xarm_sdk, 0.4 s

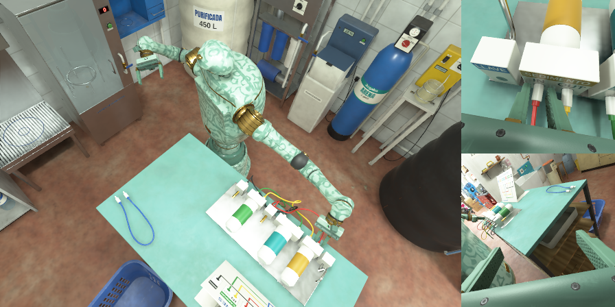R 331 -286 217, 33 89 -31, 86 -41 -29, 110. L 87 821 41, 61 29 -74, 24 -95 -18, 24. Base. Camera 636 741 1186, -36 -38 -85, -82 56 9
right.set_servo_cartesian([330.7, -286.2, 217.1, -136.3, -64.9, 23.4])
right.set_gripper_position(850)
left.set_servo_cartesian([87.2, 821.3, 40.8, -166.2, -40.5, 5.0])
left.set_gripper_position(183)
base.move(0.0, 0.0, 0.0)

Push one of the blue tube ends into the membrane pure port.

right.set_servo_cartesian([330.9, -286.2, 217.0, -136.3, -64.9, 23.4])
left.set_servo_cartesian([81.4, 817.1, 53.8, -166.7, -40.8, 4.9])
left.set_gripper_position(214)
